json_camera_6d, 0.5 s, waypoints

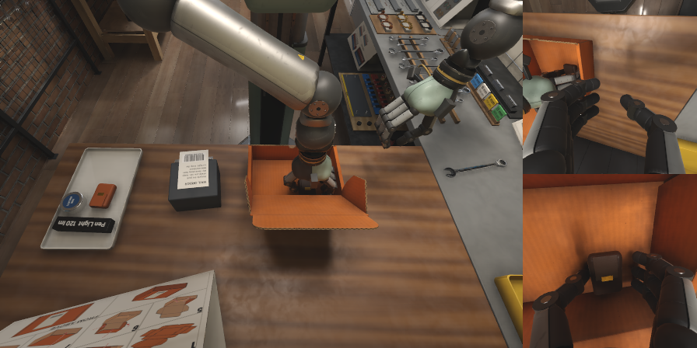R 130 37 665, 11 53 84, 99 -6 -10, 60, tips 0 -38 145, 23 39 146, 0 39 146, -23 39 147. L 309 -85 569, -27 61 74, 96 16 21, 29, tips 0 24 145, 23 -23 146, 0 -23 146, -23 -23 147. Base. Camera 612, 2 -52 -86
{"right": {"position": [0.130, 0.037, 0.665], "rotation": [-0.003, -0.848, 0.529, 0.993, -0.063, -0.095], "gripper": 0.060, "thumb": [0.000, -0.038, 0.145], "index": [0.023, 0.039, 0.146], "middle": [0.000, 0.039, 0.146], "ring": [-0.023, 0.039, 0.147]}, "left": {"position": [0.309, -0.085, 0.569], "rotation": [-0.006, -0.774, 0.634, 0.964, 0.164, 0.209], "gripper": 0.029, "thumb": [0.000, 0.024, 0.145], "index": [0.023, -0.023, 0.146], "middle": [0.000, -0.023, 0.146], "ring": [-0.023, -0.023, 0.147]}, "base": [0.000, 0.000, 0.000]}

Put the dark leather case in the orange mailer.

{"right": {"position": [0.143, 0.021, 0.646], "rotation": [-0.003, -0.818, 0.575, 0.824, -0.328, -0.461], "gripper": 0.057, "thumb": [0.000, -0.037, 0.145], "index": [0.023, 0.036, 0.146], "middle": [0.000, 0.037, 0.146], "ring": [-0.023, 0.036, 0.147]}, "left": {"position": [0.306, -0.085, 0.568], "rotation": [-0.005, -0.774, 0.633, 0.965, 0.163, 0.207], "gripper": 0.029, "thumb": [0.000, 0.024, 0.145], "index": [0.023, -0.022, 0.146], "middle": [0.000, -0.022, 0.146], "ring": [-0.023, -0.022, 0.147]}, "base": [0.000, 0.000, 0.000]}
